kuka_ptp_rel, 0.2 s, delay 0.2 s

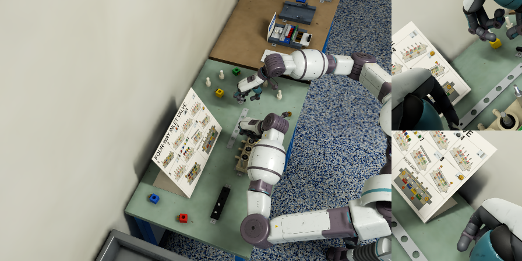R joints 65 55 -40 106 58 -70 16, 739 -300 133, 1 -1 -100, 93 36 1, 13, tips 24 35 133, 26 81 136, 8 55 93. L joints 82 23 -73 113 29 -91 66, 661 -105 115, 8 1 -100, -98 21 -7, 0, tips 24 -44 132, 27 -70 135, 9 -55 79. Torso joints 503. Base. Camera 334 975 1772, 28 -50 -82, -91 -40 -7

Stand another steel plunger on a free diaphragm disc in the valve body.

R: PTP_REL {A1 -0.04, A2 0.05, A3 0.02, A4 0.01, A5 0.04, A6 0.05, A7 -0.02}
R: GRIP(13.1)
L: PTP_REL {A1 -1.13, A2 -0.23, A3 -0.59, A4 -0.76, A5 -1.38, A6 0.95, A7 0.13}
L: GRIP(0.4)
